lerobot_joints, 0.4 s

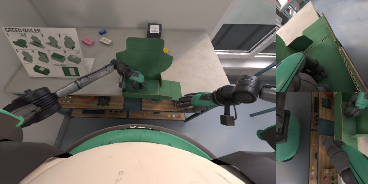R joints 32 94 -63 141 68 -54 -6, 227 -272 912, -23 -34 -91, 49 77 -41, 28, tips 55 104 74, 26 140 101, 4 153 102, -17 145 97, -40 123 85. L joints 39 28 -62 83 70 -56 -47, 428 19 798, 0 4 -100, -11 99 4, 16, tips 15 -31 124, 21 -62 125, 4 -63 126, -12 -62 121, -27 -65 109. Torso joints 346. Base. Head 2 60. Camera 79 3 1385, 47 2 -88, 4 -100 0
{"right_j1.pos": 31.9, "right_j2.pos": 94.5, "right_j3.pos": -63.0, "right_j4.pos": 141.0, "right_j5.pos": 67.6, "right_j6.pos": -53.9, "right_j7.pos": -5.7, "right_grip.pos": 29, "right_thumb_x.pos": 55.4, "right_thumb_y.pos": 103.7, "right_thumb_z.pos": 74.1, "right_index_x.pos": 26.2, "right_index_y.pos": 140.4, "right_index_z.pos": 100.8, "right_middle_x.pos": 4.2, "right_middle_y.pos": 153.0, "right_middle_z.pos": 102.3, "right_ring_x.pos": -17.4, "right_ring_y.pos": 144.7, "right_ring_z.pos": 97.3, "right_little_x.pos": -40.1, "right_little_y.pos": 123.0, "right_little_z.pos": 85.2, "left_j1.pos": 39.0, "left_j2.pos": 27.8, "left_j3.pos": -61.9, "left_j4.pos": 82.6, "left_j5.pos": 70.0, "left_j6.pos": -55.8, "left_j7.pos": -47.0, "left_grip.pos": 17, "left_thumb_x.pos": 15.1, "left_thumb_y.pos": -31.2, "left_thumb_z.pos": 124.5, "left_index_x.pos": 21.4, "left_index_y.pos": -62.0, "left_index_z.pos": 125.5, "left_middle_x.pos": 3.9, "left_middle_y.pos": -62.6, "left_middle_z.pos": 125.7, "left_ring_x.pos": -12.4, "left_ring_y.pos": -62.3, "left_ring_z.pos": 121.1, "left_little_x.pos": -27.4, "left_little_y.pos": -65.2, "left_little_z.pos": 109.5, "t1.pos": 346.4, "forward.pos": 0.0, "left.pos": 0.0, "turn_left.pos": 0.0, "pan.pos": 2.1, "tilt.pos": 60.0}

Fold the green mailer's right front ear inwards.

{"right_j1.pos": 29.1, "right_j2.pos": 84.1, "right_j3.pos": -65.1, "right_j4.pos": 135.5, "right_j5.pos": 58.4, "right_j6.pos": -56.6, "right_j7.pos": -0.4, "right_grip.pos": 29, "right_thumb_x.pos": 55.2, "right_thumb_y.pos": 103.8, "right_thumb_z.pos": 74.2, "right_index_x.pos": 26.5, "right_index_y.pos": 143.1, "right_index_z.pos": 97.2, "right_middle_x.pos": 4.2, "right_middle_y.pos": 152.8, "right_middle_z.pos": 102.5, "right_ring_x.pos": -17.3, "right_ring_y.pos": 144.7, "right_ring_z.pos": 97.3, "right_little_x.pos": -39.6, "right_little_y.pos": 122.6, "right_little_z.pos": 85.2, "left_j1.pos": 38.6, "left_j2.pos": 26.9, "left_j3.pos": -62.9, "left_j4.pos": 80.7, "left_j5.pos": 69.2, "left_j6.pos": -55.5, "left_j7.pos": -47.3, "left_grip.pos": 30, "left_thumb_x.pos": 15.0, "left_thumb_y.pos": -31.0, "left_thumb_z.pos": 124.5, "left_index_x.pos": 23.8, "left_index_y.pos": -85.2, "left_index_z.pos": 128.2, "left_middle_x.pos": 3.7, "left_middle_y.pos": -64.6, "left_middle_z.pos": 127.5, "left_ring_x.pos": -12.5, "left_ring_y.pos": -62.2, "left_ring_z.pos": 121.1, "left_little_x.pos": -27.4, "left_little_y.pos": -65.5, "left_little_z.pos": 109.5, "t1.pos": 345.7, "forward.pos": -0.1, "left.pos": 0.0, "turn_left.pos": 0.0, "pan.pos": 2.1, "tilt.pos": 59.9}
